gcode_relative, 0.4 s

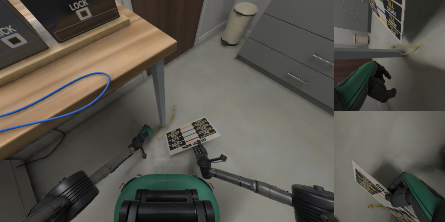R 418 -214 226, 91 18 -37, -25 -47 -85, 0, tips 14 41 124, 18 54 124, 4 53 125, -12 50 120, -28 51 109. L 515 166 162, 47 41 -78, -55 83 10, 17, tips 15 -24 124, 15 -69 126, 6 -43 74, -10 -40 66, -21 -39 60. Base. Head 0 36. Camera 286 0 984, 43 0 -90, 0 -100 0

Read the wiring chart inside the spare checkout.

T1 G91 G1 X-6.8 Y-15.7 Z-2.1 A-0.3 B0.2 C0.0 S0.0
T2 G91 G1 X0.0 Y0.0 Z0.0 A0.0 B0.0 C0.0 S16.9
